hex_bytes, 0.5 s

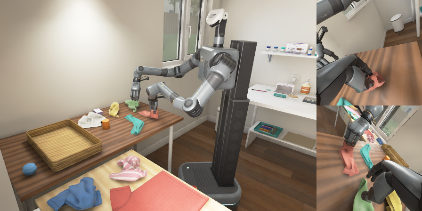R -166 538 1558, 0 100 -1, -16 -1 -99, 40, tips 17 18 124, 26 76 124, 6 75 125, -15 75 121. L -15 572 1368, 0 100 0, -2 0 -100, 3, tips 16 -37 123, 24 -56 125, 6 -57 124, -13 -52 121. Base. Camera 1378, 1 36 93, 100 -2 0

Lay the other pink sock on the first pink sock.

80080080080080080094A80080080080080080080080080080080080081E6C97A564C8265C1FFF7F182480F800800800800800800803811802800800800
